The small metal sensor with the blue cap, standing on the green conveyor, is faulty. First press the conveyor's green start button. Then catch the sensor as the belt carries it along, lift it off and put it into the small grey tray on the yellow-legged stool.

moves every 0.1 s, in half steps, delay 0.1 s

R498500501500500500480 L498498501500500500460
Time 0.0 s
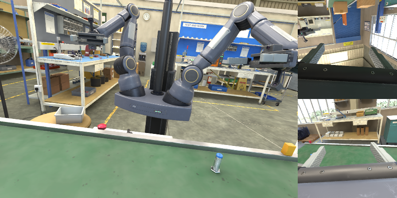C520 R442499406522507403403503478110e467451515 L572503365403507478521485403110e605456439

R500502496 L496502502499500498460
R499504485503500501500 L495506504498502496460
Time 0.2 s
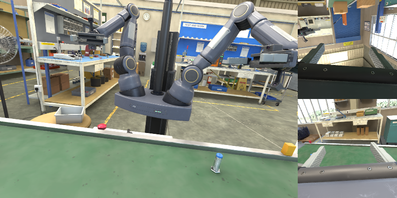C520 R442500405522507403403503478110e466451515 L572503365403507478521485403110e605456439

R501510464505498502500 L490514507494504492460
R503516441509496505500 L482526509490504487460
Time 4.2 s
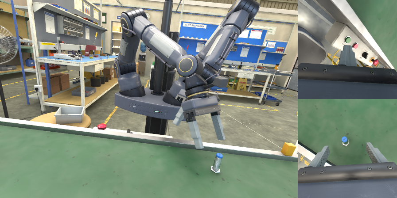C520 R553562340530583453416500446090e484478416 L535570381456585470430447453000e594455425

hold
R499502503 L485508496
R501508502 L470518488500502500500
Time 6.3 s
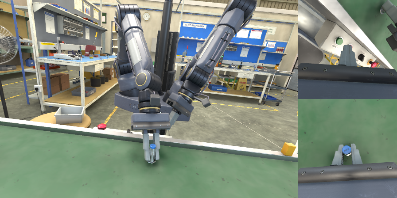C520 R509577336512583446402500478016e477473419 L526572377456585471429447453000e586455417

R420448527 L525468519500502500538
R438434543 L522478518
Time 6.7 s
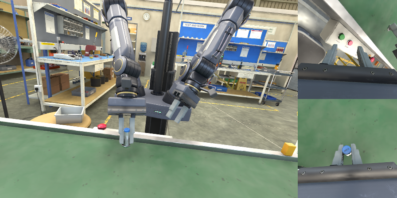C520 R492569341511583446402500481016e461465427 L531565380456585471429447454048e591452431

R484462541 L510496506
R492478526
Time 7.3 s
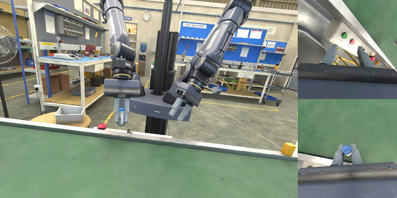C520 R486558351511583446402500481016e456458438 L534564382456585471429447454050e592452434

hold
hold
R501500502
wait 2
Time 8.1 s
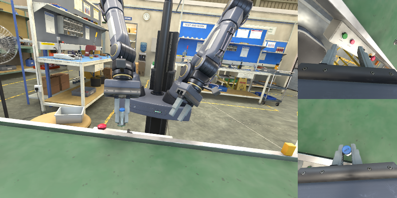C520 R487558351511583446402500481016e456458437 L534564382456585471429447454050e592452434

R457496527500502500500
R437496539500504500500
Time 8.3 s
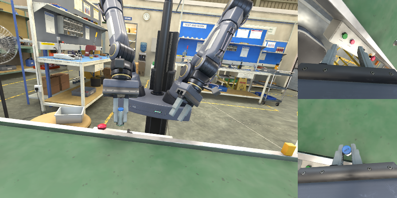C520 R485558352511583446402500481016e455457438 L534564382456585471429447454050e592452434

R422500550500506500500
R415502558500506500500
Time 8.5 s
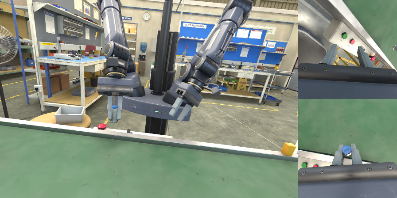C520 R478558356510583446402500482016e451456442 L534564382456585471429447454050e592452434

R415504563500508500500
R415506567500510500500
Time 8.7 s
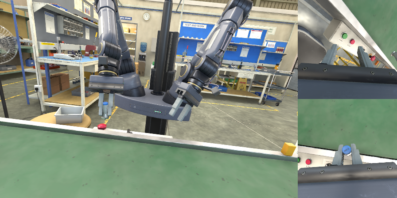C520 R469558362509583445401500484016e446454448 L534564382456585471429447454050e592452434

R416508571500512500500
R417508573501512502500
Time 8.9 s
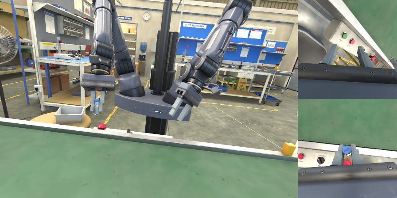C520 R460559369507583445401500488016e442453454 L534564382456585471429447454050e592452434

R422510574501514502500
R423514576500514500500
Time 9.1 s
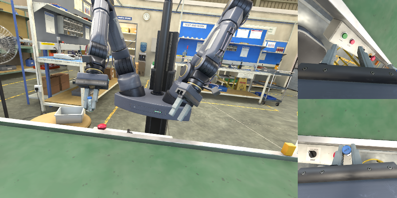C520 R451560377504583445400500492016e439452461 L534564382456585471429447454050e592452434

R426516577500516500500
R425518580500516500500
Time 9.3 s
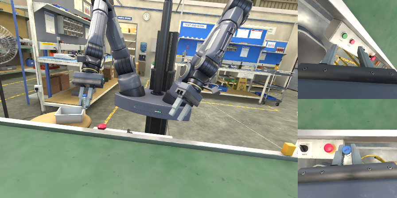C520 R442561385501583445400500498016e437451467 L534564382456585471429447454050e592452434

R429518583500518500500
R431520584500518500500
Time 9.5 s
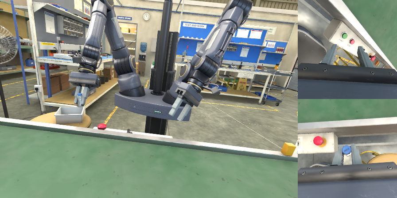C520 R434563394498583445400500504016e436451472 L534564382456585471429447454050e592452434

R437522581501518502500
R436526584503520501500e492502530
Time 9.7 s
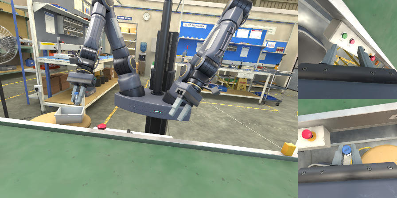C520 R429565400495583445400501509016e435451477 L534564382456585471429447454050e592452434

R438528585502520499500
R438530585500522500500
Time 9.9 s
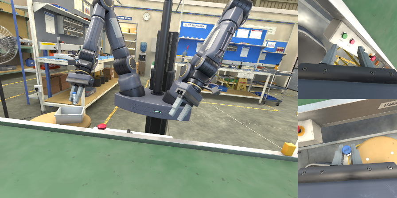C520 R422568409491583445401500516016e434451480 L534564382456585471429447454050e592452434

R439532586500522500500
R443534585501522502500
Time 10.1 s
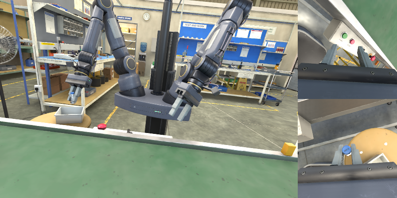C520 R413572421486583447403500526016e433452482 L534564382456585471429447454050e592452433

R444540587501524502500
R447544580500524500500
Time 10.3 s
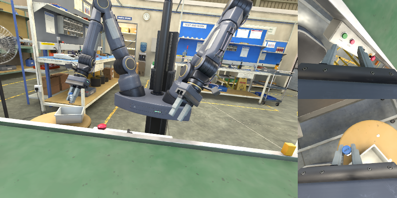C520 R407576430482583448406500534016e431453481 L534564382456585471429447454050e592452433

R453548573500522500500
R461544558500520500500
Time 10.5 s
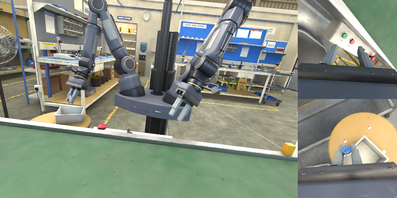C520 R401581439477583450409500542016e426455478 L534564382456585471429447454050e592452434

R472534540501514502500
R485520520501508502500
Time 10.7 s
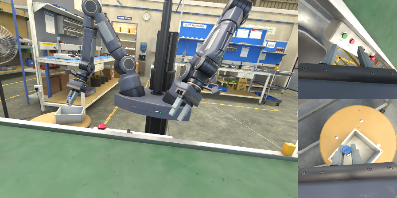C520 R398585444474583451412500547016e420459475 L534564382456585471429447454050e592452434

R495510509
R500502504502502499500
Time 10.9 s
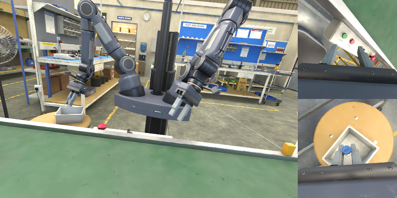C520 R395589447471583453414500551016e417462473 L534564382456585471429447454050e592452434

hold
hold
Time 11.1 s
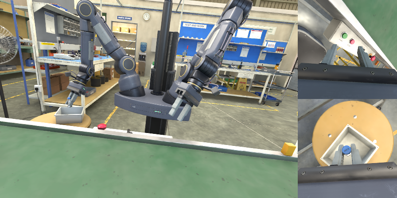C520 R394589448471583453414500552016e416462473 L534564382456585471429447454050e592452434

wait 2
R502498499
R504498498
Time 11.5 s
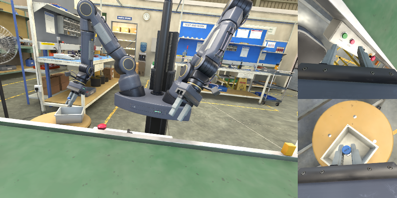C520 R394589448471584454415500552016e417462473 L534564382456585471429447454050e592452434

hold
R501500502498500501500
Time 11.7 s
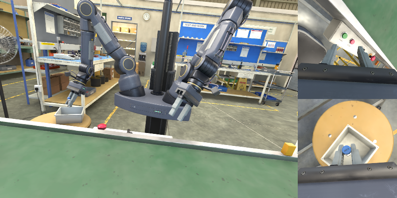C520 R395589447471584454415500552016e417462473 L534564382456585471429447454050e592452434

hold
R501498502
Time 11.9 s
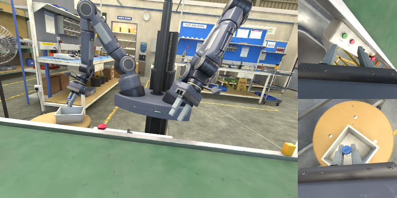C520 R395589447471584453415500552016e416462473 L534564382456585471429447454050e592452434

R501504502
R499518503
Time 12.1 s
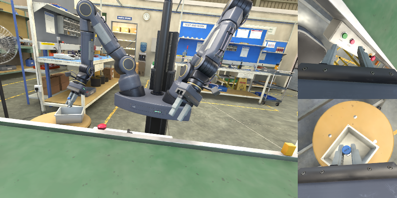C520 R395589448471583453415500552016e416462473 L534564382456585471429447454050e592452434

R497536504500502500500
R495554504
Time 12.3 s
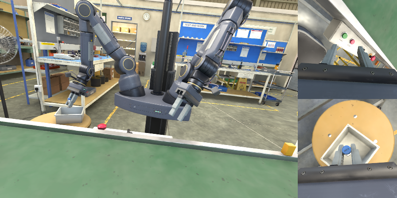C520 R395590448471583453415500552016e414464471 L534564382456585471429447454050e592452434

R495564504
R497562504
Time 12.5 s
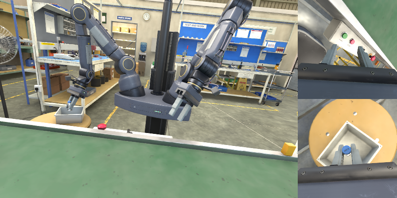C520 R394597448471583453415500553016e408470467 L534564382456585471429447454050e592452434

R501550502
R503536501500502500500
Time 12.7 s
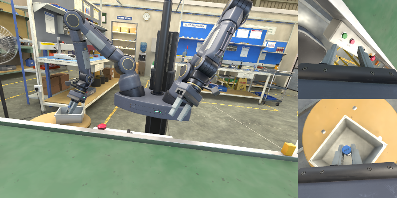C520 R393604448471583453415500553016e402478463 L534564382456585471429447454050e592452434

R501522502
R501512502
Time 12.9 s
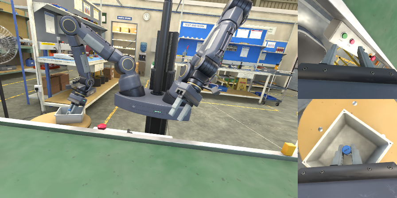C520 R393608448471583453415500553016e399483460 L534564382456585471429447454050e592452434

hold
hold
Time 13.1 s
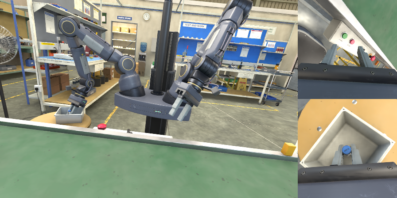C520 R393609448470583453416500554016e399485460 L534564382456585471429447454050e592452433

R501504502502500499525
R501500502
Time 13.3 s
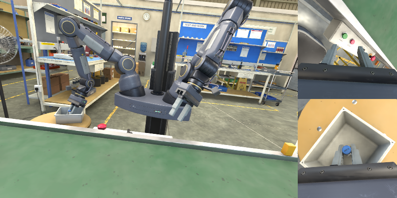C520 R393609448470583453416500554016e399485460 L534564382456585471429447454050e592452433

hold
R503498501
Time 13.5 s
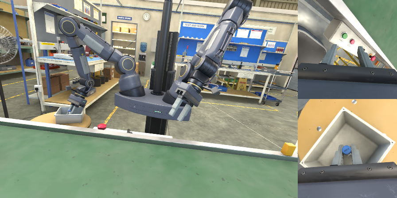C520 R393609448470584454416500554016e399484460 L534564382456585471429447454050e592452433

hold
R503494501
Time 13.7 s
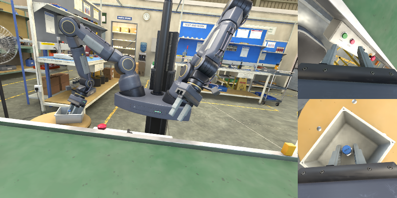C520 R393609448471584454416500554035e399484460 L534564382456585471429447454050e592452434

R502474504
R506452508
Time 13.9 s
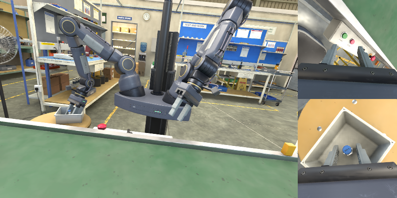C520 R394608448471584454416500554041e399484460 L534564382456585471429447454050e592452434

R510430517
R516418524
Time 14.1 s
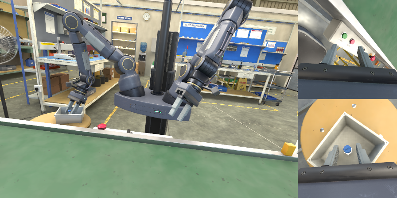C520 R394602449471584454416500554041e402478462 L534564382456585471429447454050e592452434

R519422531
R520434533
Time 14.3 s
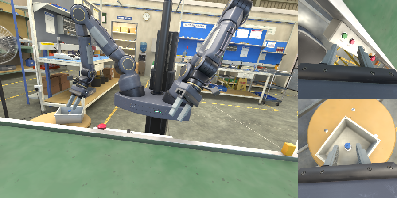C520 R396593452470584454416500554041e410468469 L534564382456585471429447454050e592452433

R516454525
R510474517
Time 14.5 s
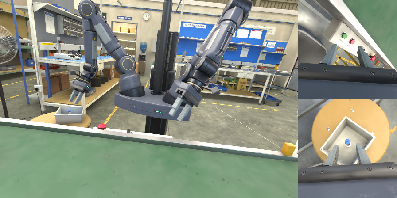C520 R398588455470584454416500554041e418461476 L534564382456585471429447454050e592452433

R505490506
R501496502
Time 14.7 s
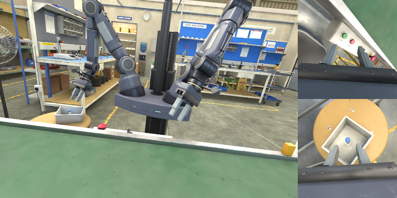C520 R399584457470584454416500554041e422458479 L534564382456585471429447454050e592452434

hold
hold
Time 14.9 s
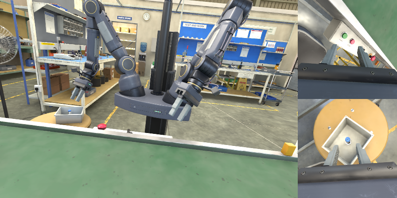C520 R399584457471584454416500554041e422457479 L534564382456585471429447454050e592452434

hold
hold
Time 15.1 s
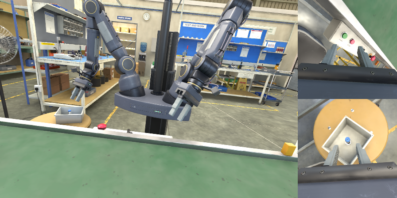C520 R399584457471584454416500554041e422457479 L534564382456585471429447454050e592452434

hold
hold
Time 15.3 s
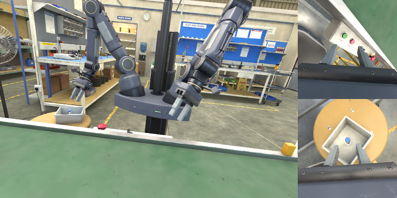C520 R399584457471584454416500554041e422457479 L534564382456585471429447454050e592452434

hold
hold
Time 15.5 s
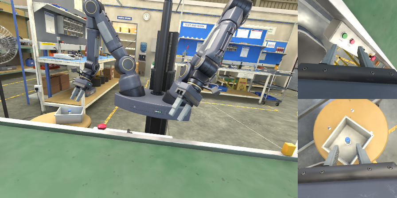C520 R399584457471584454416500554041e422457479 L534564382456585471429447454050e592452434

done
